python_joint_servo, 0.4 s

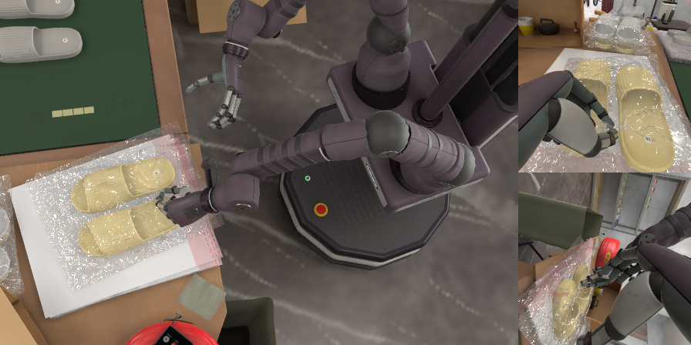R joints 0 8 -12 135 -93 -42 -37, 594 -162 912, 85 18 -49, -22 98 -2, 98, tips 15 -14 139, 21 98 140, 4 98 140, -12 99 136, -28 101 120. L joints -34 46 -23 96 -11 -7 61, 749 -2 823, 22 -60 -77, -94 -34 0, 0, tips 15 -32 139, 16 -48 140, 7 -35 72, -9 -33 63, -22 -33 56. Torso joints 371. Camera 900 505 2547, -22 -26 -94, -93 36 11
right.servo_j([0.002, 0.137, -0.210, 2.355, -1.618, -0.736, -0.645])
right.gripper.move(0.098)
right.move_thumb(0.015, -0.014, 0.139)
right.move_index(0.021, 0.098, 0.140)
right.move_middle(0.004, 0.098, 0.140)
right.move_ring(-0.012, 0.099, 0.136)
right.move_little(-0.028, 0.101, 0.120)
left.servo_j([-0.589, 0.807, -0.406, 1.679, -0.199, -0.114, 1.066])
left.gripper.move(0.000)
left.move_thumb(0.015, -0.032, 0.139)
left.move_index(0.016, -0.048, 0.140)
left.move_middle(0.007, -0.035, 0.072)
left.move_ring(-0.009, -0.033, 0.063)
left.move_little(-0.022, -0.033, 0.056)
torso.move(0.371)

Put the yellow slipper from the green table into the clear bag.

right.servo_j([0.002, 0.137, -0.211, 2.353, -1.623, -0.736, -0.640])
right.move_index(0.021, 0.099, 0.140)
right.move_middle(0.004, 0.099, 0.140)
left.servo_j([-0.589, 0.808, -0.406, 1.678, -0.199, -0.113, 1.066])
left.gripper.move(0.009)
left.move_thumb(0.015, -0.024, 0.139)
left.move_index(0.015, -0.061, 0.140)
left.move_middle(0.006, -0.035, 0.079)
left.move_ring(-0.009, -0.032, 0.071)
left.move_little(-0.022, -0.032, 0.063)
